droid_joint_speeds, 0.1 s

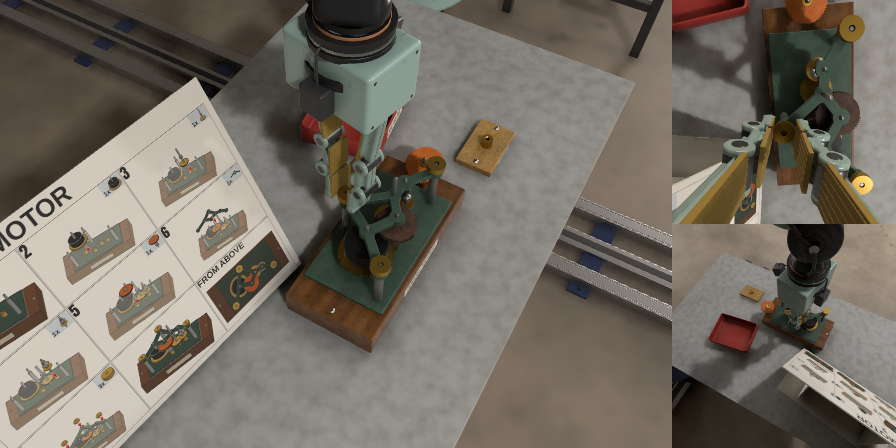R joints -21 45 91 0 44 -147, 826 305 144, 0 0 -100, 21 98 0, 24. Torso joints 155. Camera 1309 573 834, -50 -30 -81, -51 86 0

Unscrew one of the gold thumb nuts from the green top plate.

[0.00, 0.00, -0.01, 0.01, 0.01, -0.58, 0.81, 0.000]
